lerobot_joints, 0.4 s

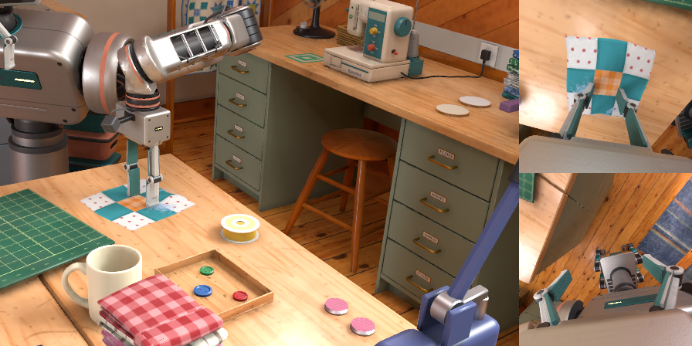R joints 152 -1 -72 86 -105 136 -133, 414 61 193, 0 0 -100, 0 -100 0, 144. L joints 2 119 30 101 -97 105 136, 564 484 20, 0 0 -100, -59 -81 0, 50. Torso joints 116. Camera 1769 878 630, -91 -12 -40, -16 98 7
{"right_j1.pos": 151.7, "right_j2.pos": -0.5, "right_j3.pos": -71.7, "right_j4.pos": 86.1, "right_j5.pos": -105.4, "right_j6.pos": 136.1, "right_j7.pos": -133.2, "right_grip.pos": 100, "left_j1.pos": 1.8, "left_j2.pos": 119.4, "left_j3.pos": 30.1, "left_j4.pos": 101.5, "left_j5.pos": -96.7, "left_j6.pos": 104.9, "left_j7.pos": 135.6, "left_grip.pos": 35, "t1.pos": 115.8}

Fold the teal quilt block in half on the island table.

{"right_j1.pos": 152.0, "right_j2.pos": -0.6, "right_j3.pos": -71.7, "right_j4.pos": 86.0, "right_j5.pos": -105.4, "right_j6.pos": 136.2, "right_j7.pos": -133.3, "right_grip.pos": 100, "left_j1.pos": 1.4, "left_j2.pos": 119.3, "left_j3.pos": 30.2, "left_j4.pos": 101.5, "left_j5.pos": -96.6, "left_j6.pos": 104.5, "left_j7.pos": 135.9, "left_grip.pos": 26, "t1.pos": 115.4}
